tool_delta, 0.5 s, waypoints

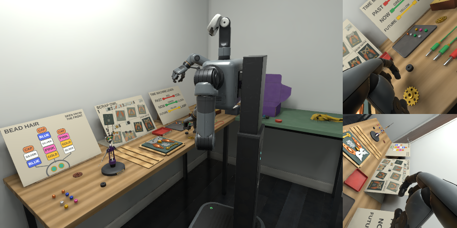R 32 222 1651, -33 91 27, -77 -9 -64, 14, tips 18 25 107, 26 68 109, 6 43 75, -13 40 66. L 112 531 1375, -2 100 3, 66 4 -75, 29, tips 17 -16 108, 27 -78 109, 6 -43 75, -13 -40 67. Base. Camera 1378, -1 28 96, 100 4 0

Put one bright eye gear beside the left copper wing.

R500500501500500500501t500500500i500500500m500500500r500500500 L500502548499500501501t500500500i499500500m500500500r500500500 B500500500
